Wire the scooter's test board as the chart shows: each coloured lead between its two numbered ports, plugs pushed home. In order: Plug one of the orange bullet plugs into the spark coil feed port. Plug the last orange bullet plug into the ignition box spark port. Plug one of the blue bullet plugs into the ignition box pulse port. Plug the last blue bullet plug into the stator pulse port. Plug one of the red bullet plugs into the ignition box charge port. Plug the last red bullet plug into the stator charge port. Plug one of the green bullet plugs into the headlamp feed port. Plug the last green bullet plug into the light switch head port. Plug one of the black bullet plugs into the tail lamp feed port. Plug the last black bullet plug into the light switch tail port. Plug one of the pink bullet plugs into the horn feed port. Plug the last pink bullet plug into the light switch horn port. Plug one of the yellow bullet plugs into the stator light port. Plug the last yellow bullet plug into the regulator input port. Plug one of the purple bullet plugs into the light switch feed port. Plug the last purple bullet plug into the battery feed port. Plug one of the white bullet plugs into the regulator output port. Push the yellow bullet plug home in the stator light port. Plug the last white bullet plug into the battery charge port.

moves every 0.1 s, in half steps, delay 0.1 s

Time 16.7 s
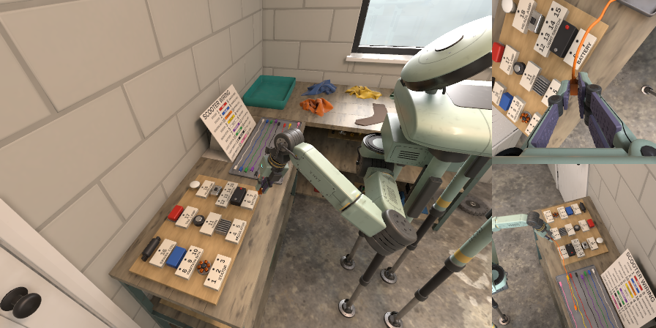C540 R504655406465592517593531521012e586636340

R463500394526478512500
R460500393526480514500
R453500396526480514500
R447502402526478514500
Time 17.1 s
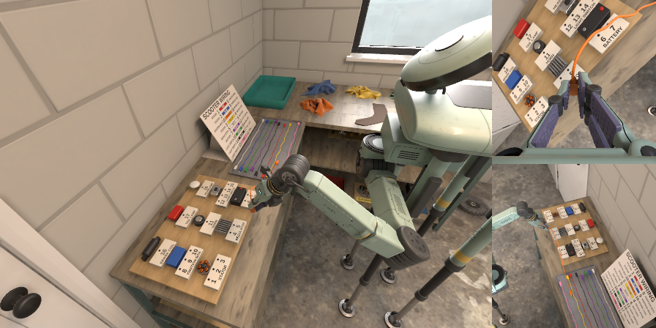C540 R497654384454584528585533541012e597648336

R433502418526478512500
R418502428526478514500
R401500447526478514500
R395502464526478514500
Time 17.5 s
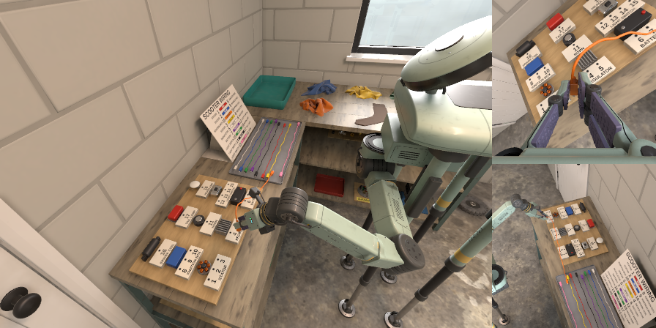C540 R481655365441572536574530561012e593658338

R387502484526476514500
R385502496527476516500
R384502503527476516500
R384506505529476515500
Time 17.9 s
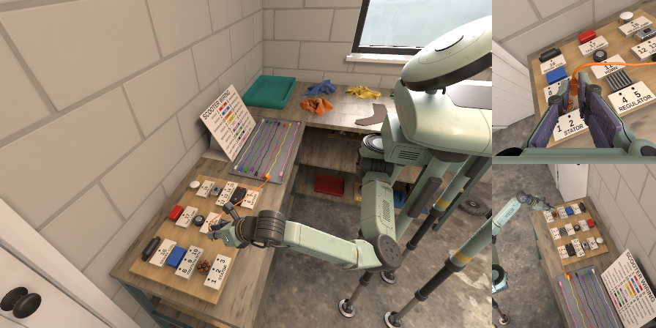C540 R458655361429559539561522576012e580661343

R388514508529478515500
R390524509527478516500
R399542510526478514500
R412558511524478512500
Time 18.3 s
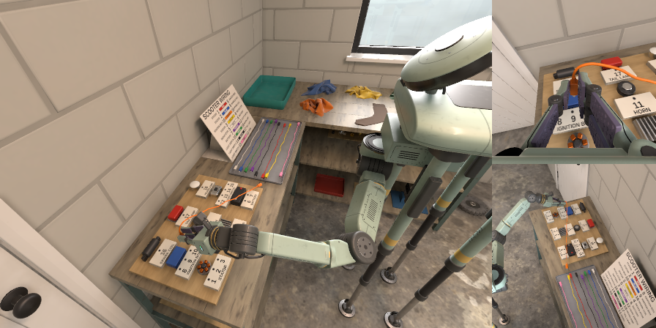C540 R436660361419544538547510588012e568667351

R424568513521482509500
R432568517514488508500
R439554519507494506500
R448534519503496503500
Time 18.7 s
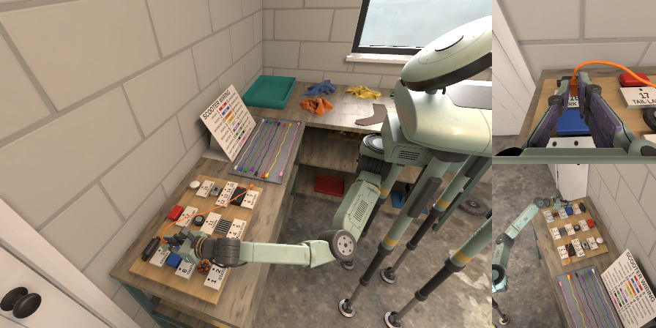C540 R421674363413535534537501593012e559674359

R460514519
R473504514
R488498507
R495498504
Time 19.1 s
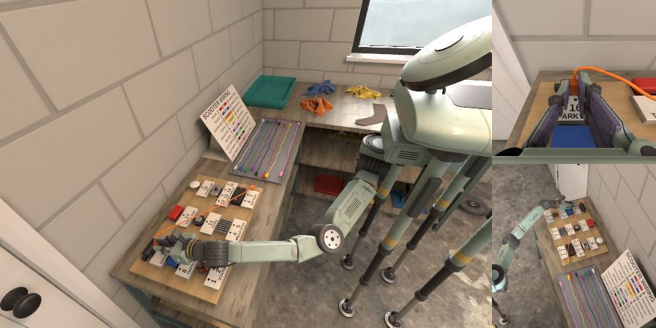C540 R414677366412533533536501593012e555673363

hold
hold
R501500502
hold
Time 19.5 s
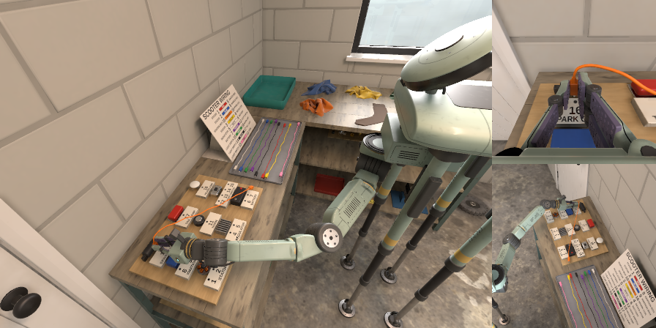C540 R413677366412533533536501593012e554672363

hold
hold
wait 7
R501508502
R500518504
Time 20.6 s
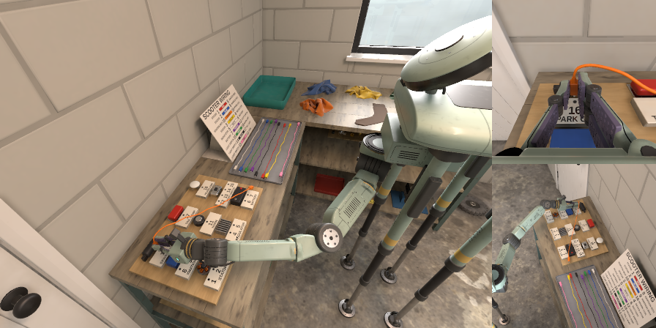C540 R413677366412533533536501593012e554673363

R500524504502500499500
R501522502
R500522500
R500526500
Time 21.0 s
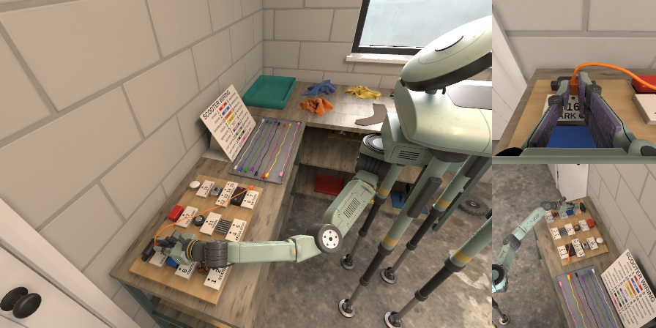C540 R413681367412533534536500593012e555675364

R499530503
R499532503
R499530503
hold
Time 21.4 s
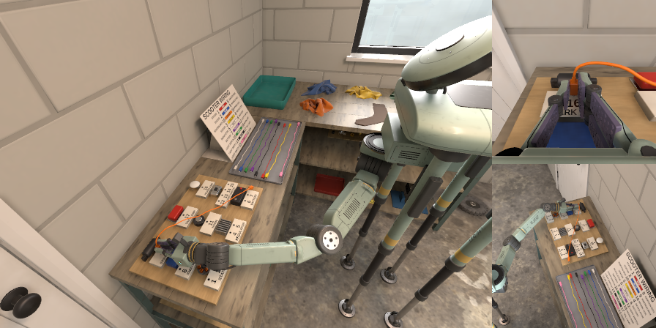C540 R413683367411531533535501594012e555677364

R499508503
R499498503
R499496503
hold
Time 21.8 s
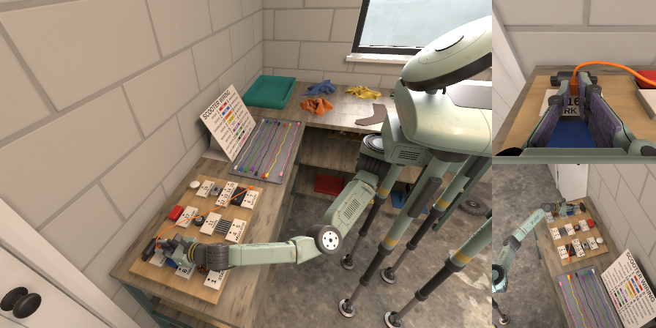C540 R413684367412533533535500594012e555676364

hold
R500500500501502502510
R500502500501502502508
R500502500500500500500
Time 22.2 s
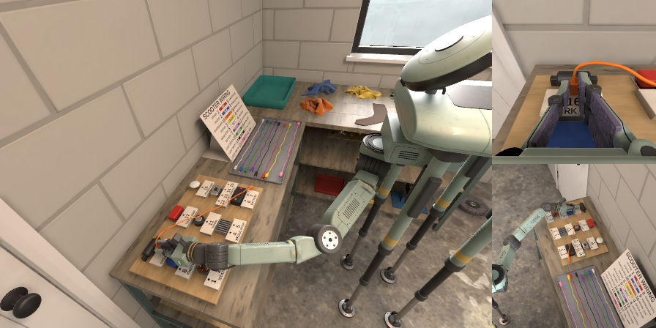C540 R413684367412533534536500593014e555676364

hold
hold
hold
hold
R511496496
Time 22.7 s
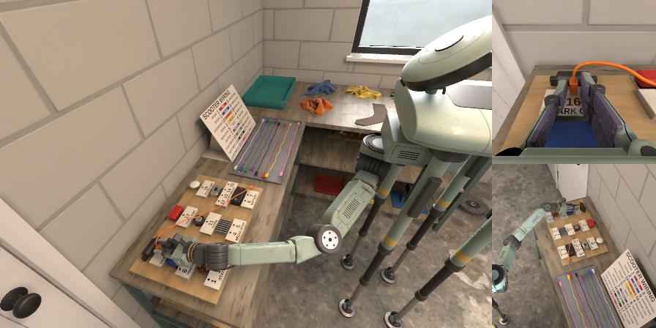C540 R413684367412533534536500593020e555676364

R526490490
R549474482
R561458481
R563438487501498497500
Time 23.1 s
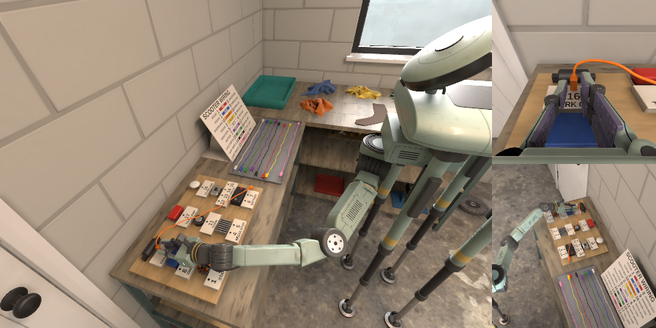C540 R420680364412533533535500594020e563678358

R555422499504494492500
R541412513505490485500
R532406524507484478500e507426472
R530414534507480474500e499422481
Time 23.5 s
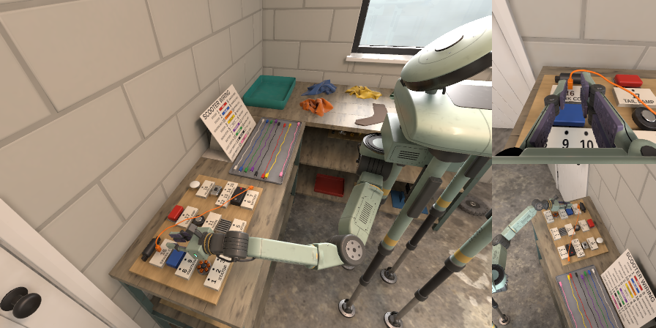C540 R430664365412538529530496595020e569668350

R535422542509476471500
R543440552508476469500
R551454562508476469500
R555470569508476469500
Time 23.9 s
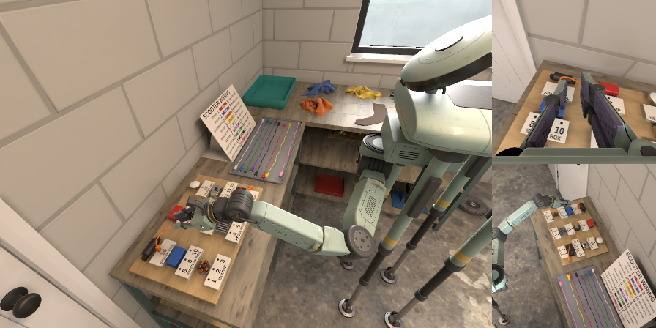C540 R438650374418555517512486598020e569653348

R559480572508474469500
R562490575508474469500
R563498577510476471500
R563502577510476471500
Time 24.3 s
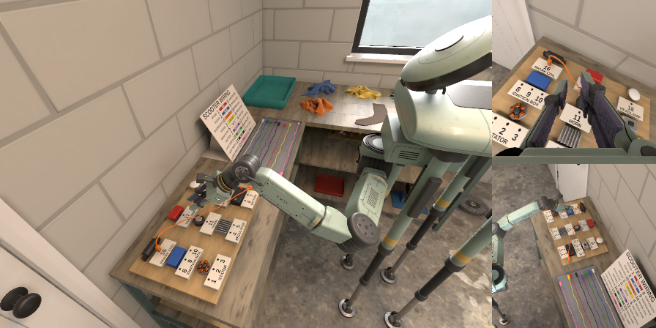C540 R451646389428570506490481598020e567641349

R563502579510476469500
R563502579510476469500
R563502579510476469500
R564502581510476469500
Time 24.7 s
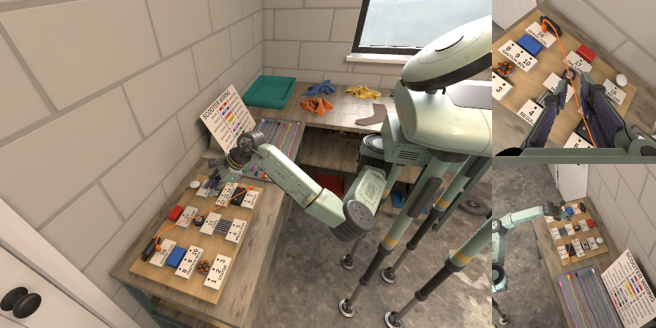C540 R462646402441581501472478593020e564634353

R563502579510476469500
R563506579510476469500e470454541
R563510577510476469500e475450541
R563518577510476469500e474464539
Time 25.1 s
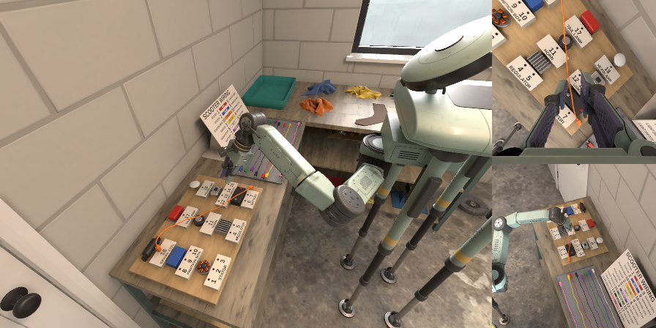C540 R477647420462592497449482584020e556623362

R559528574510476469500
R553546568510476469500
R548558559510478469500e478494527
R542572549510478471500e484500519
